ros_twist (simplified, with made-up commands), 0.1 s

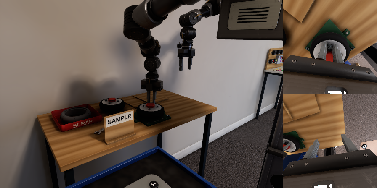R 440 -300 1066, 0 0 -100, -26 -96 0, 70. L 484 2 914, 0 0 -100, -96 -27 0, 19. Base. Camera -46 770 1255, 59 -75 -30, -79 -62 1

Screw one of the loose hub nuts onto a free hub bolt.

right_twist: {linear: {x: 0.000, y: 0.000, z: 0.000}, angular: {x: 0.00, y: 0.00, z: 0.00}}
right_gripper: {position: 0.070}
left_twist: {linear: {x: 0.007, y: 0.002, z: 0.000}, angular: {x: 0.00, y: -0.01, z: 2.06}}
left_gripper: {position: 0.028}
cmd_vel: {linear: {x: 0.000, y: 0.000}, angular: {z: 0.00}}
